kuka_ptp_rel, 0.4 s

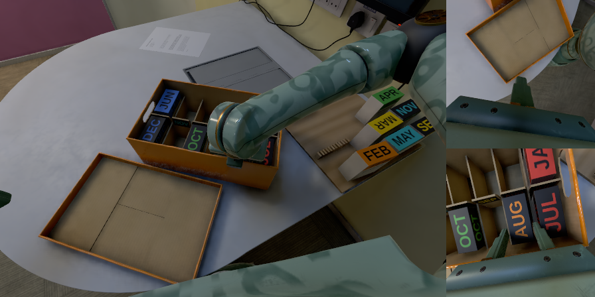R joints 97 25 -107 127 95 -110 165, 410 -103 109, 33 -15 -93, -41 -91 0, 51. L joints 98 88 -82 131 141 -106 4, 339 325 224, -8 -24 -97, -95 -27 14, 0. Torso joints 271. Base. Head -11 57. Camera 162 -14 542, 53 -11 -84, -20 -98 0

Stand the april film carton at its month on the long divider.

R: PTP_REL {A1 9.14, A2 4.59, A3 4.57, A4 4.12, A5 11.79, A6 -2.05, A7 -1.84}
R: GRIP(56.3)
L: PTP_REL {A1 -0.16, A2 -0.11, A3 -0.14, A4 -0.02, A5 -0.29, A6 0.23, A7 -0.07}
SET_torso({t1 1.2})
